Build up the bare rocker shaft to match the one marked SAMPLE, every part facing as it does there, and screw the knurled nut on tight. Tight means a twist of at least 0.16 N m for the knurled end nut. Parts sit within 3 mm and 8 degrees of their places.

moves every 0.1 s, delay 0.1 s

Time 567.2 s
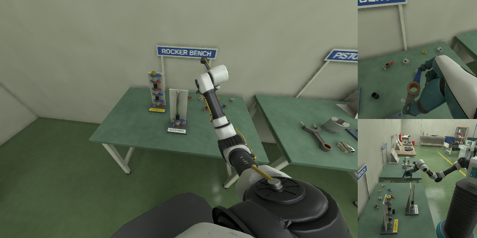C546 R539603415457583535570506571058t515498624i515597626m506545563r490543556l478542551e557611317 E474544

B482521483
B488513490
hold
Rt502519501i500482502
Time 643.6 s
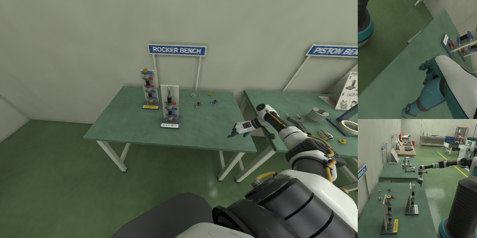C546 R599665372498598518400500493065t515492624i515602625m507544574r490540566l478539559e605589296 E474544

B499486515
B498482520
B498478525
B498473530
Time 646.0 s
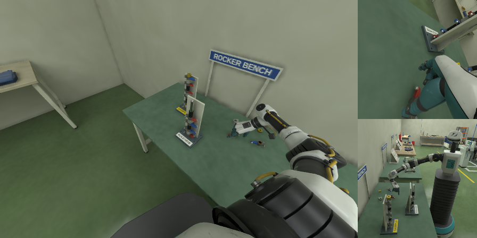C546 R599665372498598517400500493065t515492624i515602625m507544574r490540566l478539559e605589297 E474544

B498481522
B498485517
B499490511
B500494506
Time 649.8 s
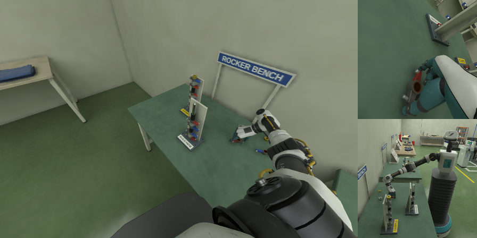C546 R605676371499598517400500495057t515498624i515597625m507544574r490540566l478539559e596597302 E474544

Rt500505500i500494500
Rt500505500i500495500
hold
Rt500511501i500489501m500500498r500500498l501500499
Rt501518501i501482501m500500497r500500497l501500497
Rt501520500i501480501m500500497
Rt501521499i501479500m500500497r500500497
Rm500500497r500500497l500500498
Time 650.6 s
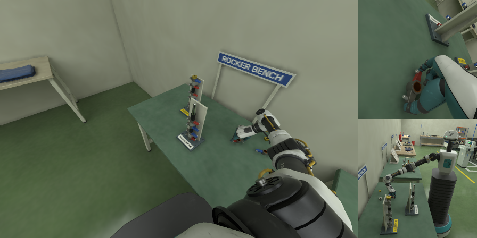C546 R605676371499598517400500495051t515502625i515592626m507544571r490540563l479540557e596597302 E474544

Rm500500497l500500498
Rm500500497r500500497l500500498
Rt500521500m500500497l500501498
R499496498m500500497r500501497l500501498
R499489498
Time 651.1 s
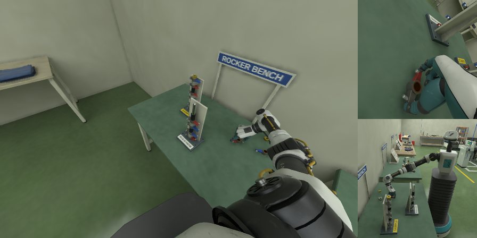C546 R605676371499598517400500495051t515502624i515592625m507544567r490540559l479540554e596597302 E474544

R499480499499501499500m500500497l500501498
R502471500495506497500m500501498r500501499
R506465503490513494500
R510464505485520491500
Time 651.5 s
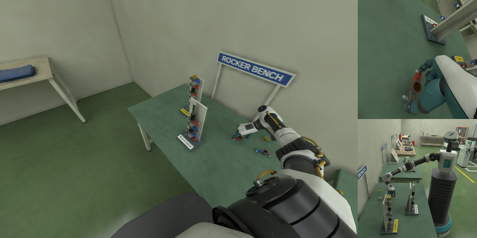C546 R606668372503599512400503501051t515502624i515592625m507544564r490541557l478541552e600593299 E474544

R513466507483525488500m500501499r499501499
R514467508483528487500
R513467507484530486500
R512467505486531485500
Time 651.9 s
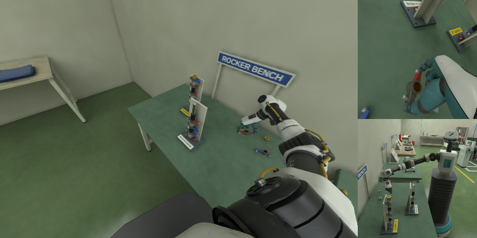C546 R612655374519597485408523533052t515502624i515592625m507545563r490542556l478541551e601588301 E474544

R510466504487531485500
R508465502488531485500
R506465499489531485500
R504468496490526485500
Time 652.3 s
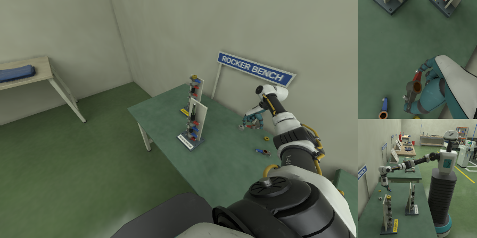C546 R618639375525585454443551564052t515502624i515592625m507545563r490542556l478541551e597587307 E474544

R501472494491521487500
R498479494493515491500
R498485494495509494500
R498492494497504497500
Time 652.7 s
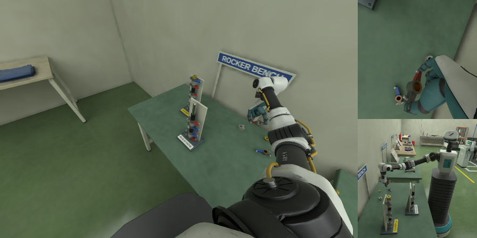C546 R618631373525576440466565569052t515502624i515592625m507545563r490542556l478541551e594587311 E474544

R498495496
hold
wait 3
R499498497
R499499497
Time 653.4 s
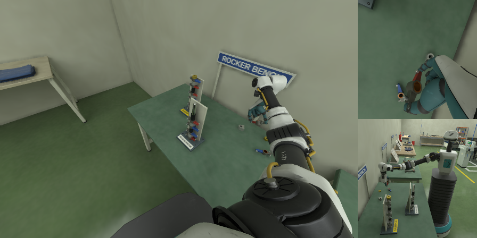C546 R618630373525575439468566568052t515502624i515592625m507545563r490542556l478541551e594587311 E474544

hold
hold
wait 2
B502504497
B506508493
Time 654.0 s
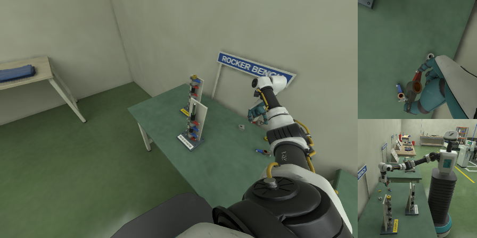C546 R618630373525575439468566568052t515502624i515592625m507545563r490542556l478541551e594587311 E474544

B509513490
B511517487
B514521483
B518525480
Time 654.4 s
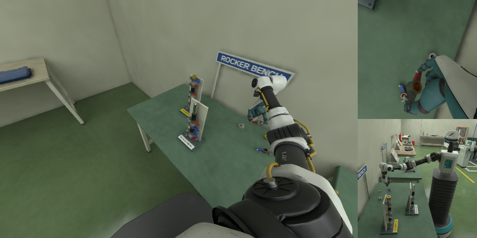C546 R617630373525575439468566568052t515502624i515592625m507545563r490542556l478541551e593587310 E474544

B521530476
R498498498 B523533473
B525537470
B528540468
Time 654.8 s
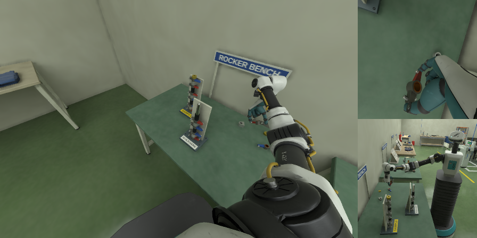C546 R618630373525575439468566568052t515502624i515592625m507545563r490542556l478541551e592587310 E474544

B531544465
B533546463
B535549460
B537551458
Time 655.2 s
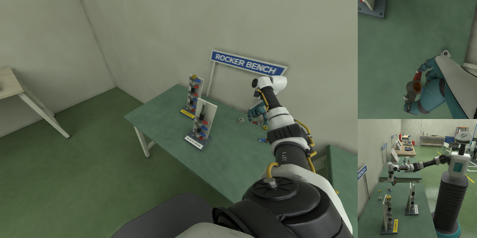C546 R618630373525575439468566568052t515502624i515592625m507545563r490542556l478541551e592587310 E474544

B538554456
B541557454
B542558453
B542558453
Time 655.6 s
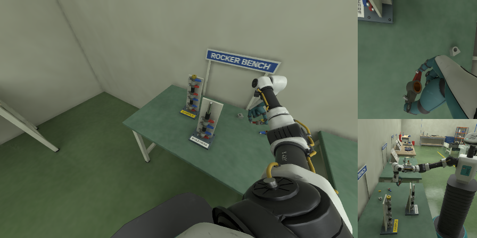C546 R618630373524576439468565568052t515502624i515592625m507545563r490542556l478541551e591587310 E474544

B543560451
B545561449
B545562449
B545562449
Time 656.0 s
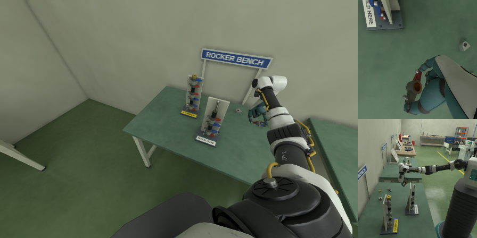C546 R618630373525576439468566568052t515502624i515592625m507545563r490542556l478541551e594587311 E474544

B546563449
Rt502521500r500501500 B545561450
B545562449
B544561450
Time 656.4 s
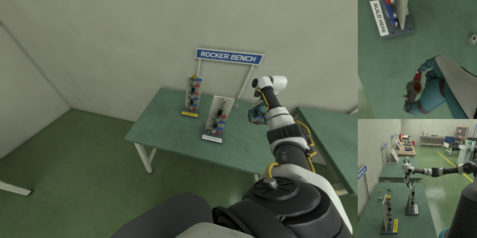C546 R618630373525575439468566568052t515502624i515592625m507545563r490542556l478541551e592587310 E474544

B543560451
B542558453
B541557454
B539555455
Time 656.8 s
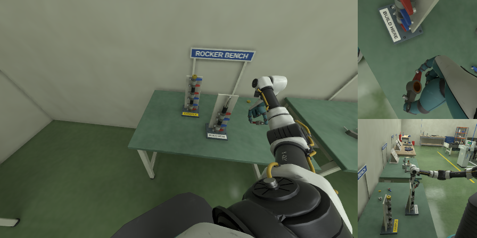C546 R618630373525575439468566568052t515502625i515592625m507545563r490543556l478541551e594587311 E474544

B537552458
B536550460
B534547462
B531544464
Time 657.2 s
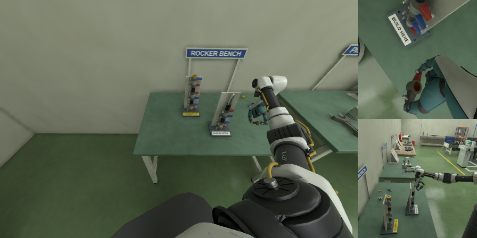C546 R619630373525575439468566568052t515502625i515592625m507545563r490543556l478541551e592587310 E474544

B529541466
B527538469
B524534473
B521530476
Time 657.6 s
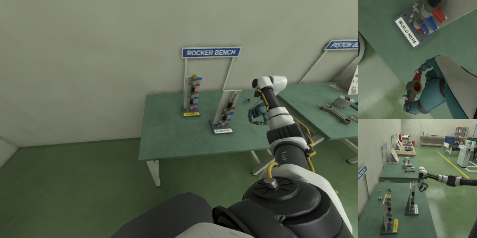C546 R619630373525575439468566568052t515502625i515592625m507545563r490543556l478541551e593587310 E474544

B518526479
B515522482
B512518486
B509514489
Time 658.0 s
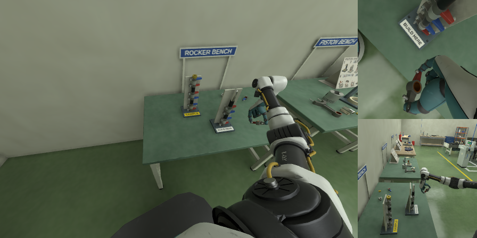C546 R619630373525575439468566568052t515502625i515592625m507545563r490543556l478541551e595587311 E474544

B506509492
Rt500520500 B503505496
hold
hold
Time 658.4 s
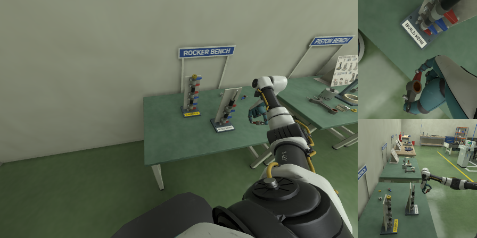C546 R619630373525575439468566568052t515502625i515592625m507545563r490543556l478541551e595587311 E474544

hold
hold
hold
R497495500501504499500
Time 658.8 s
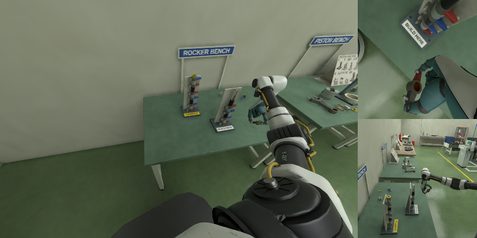C546 R618630373525575439468566568052t515502625i515592625m507545563r490543556l478541551e594587311 E474544

R495492504502509497500
R492486510503515495500
R489480515505519492500
R486471522507524490500
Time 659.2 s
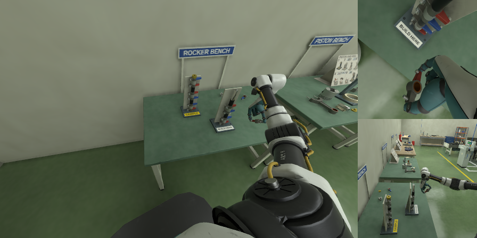C546 R617628375520576438479565573052t515502625i515592625m507545563r490543556l478541551e592587313 E474544

R483463526509528488500
R480458527510530488500
R479458525509531488500
R479461522509531488500
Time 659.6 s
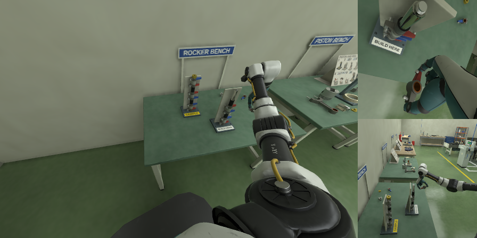C546 R609613387507582443524554581052t515502625i515592625m507545563r490543556l478541551e577583324 E474544

R478463520510531488500
R479467518510530487500
R479469517510530487500
R478473516511529487500
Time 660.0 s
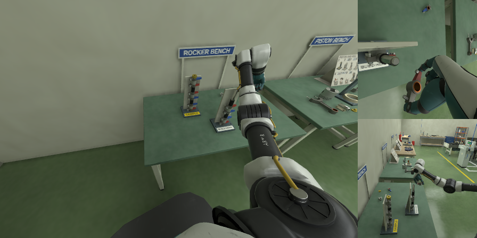C546 R600599397498589454566535567052t515502625i515592625m507545563r490543556l478541551e562576332 E474544

R480477514512526488500
R482482513512523489500
R485485511512520490500
R488490508510516492500
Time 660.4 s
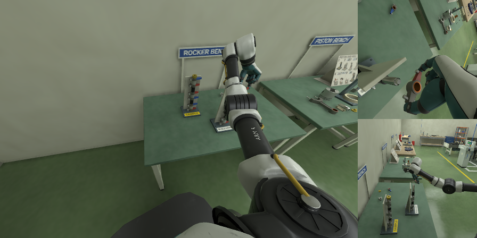C546 R592591404499596471590513542052t515502625i515592625m507545563r490543556l478541551e552571335 E474544

R490494506509513493500
R492498504507509495500
R495501502504506497500
R497501500502503499500
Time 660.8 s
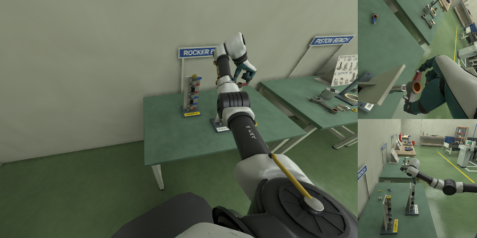C546 R589590408504598482596501527052t515502625i515592625m507545563r490543556l478541551e549571336 E474544

R499499498
hold
hold
hold
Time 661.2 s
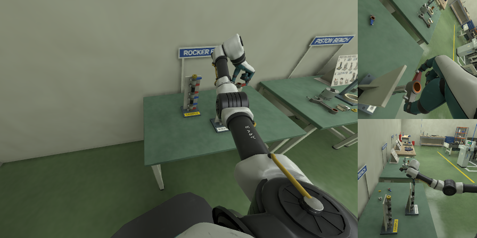C546 R589591408504598483597500525052t515502625i515592625m507545563r490543556l478541551e548571336 E474544

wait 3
R500502497500501499500
R501507497
R500508497
R500505498
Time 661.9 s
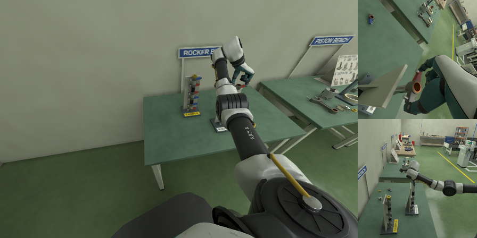C546 R589594408505598483597500524052t515502625i515592625m507545563r490543556l478541551e549574335 E474544

R500503498
R500504497
R499504497
R499503498
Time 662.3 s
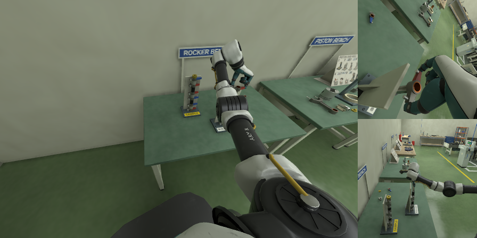C546 R589596408505598483597500524052t515501625i515592625m507545563r490543556l478541551e549575335 E474544

R499501498
hold
R500497498501500499500
hold
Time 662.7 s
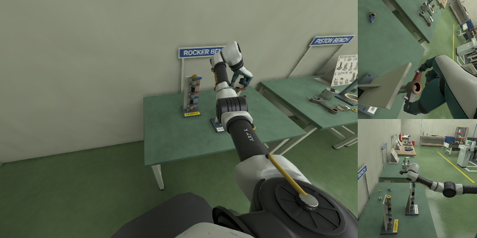C546 R589597408505598483597500524052t515501625i515592625m507545563r490543556l478541551e549576335 E474544

hold
R500504497
R500510497502500501500
R501510496509500502500
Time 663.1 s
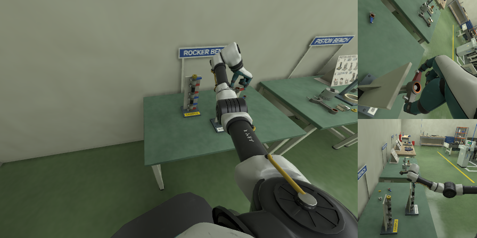C546 R589600408505599484597499524052t515501625i515592625m507545563r490543556l478541551e550579334 E474544

R501504495516500504500
R501502494521500505500
R502503493523500505500
R502505493525500506500
